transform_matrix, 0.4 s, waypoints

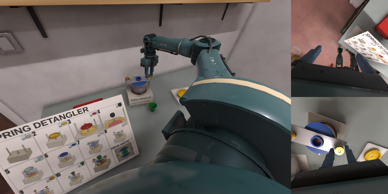R 464 -578 184, 1 1 -100, -10 -99 -1, 34. L 464 230 390, 0 0 -100, 0 -100 0, 110. Base. Head -51 41. Camera 82 -65 556, 47 -58 -66, -78 -63 0
right matrix: 0.995 -0.104 0.008 0.464 -0.104 -0.995 0.007 -0.578 0.007 -0.007 -1.000 0.184; gripper: 0.034
left matrix: 1.000 0.000 0.000 0.464 0.000 -1.000 0.000 0.230 0.000 0.000 -1.000 0.390; gripper: 0.110
base: 0.000 0.000 0.000
head: -0.893 0.723

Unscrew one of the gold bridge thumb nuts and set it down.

right matrix: 0.541 -0.841 0.002 0.465 -0.841 -0.541 0.004 -0.578 -0.002 -0.004 -1.000 0.184
head: -0.890 0.722
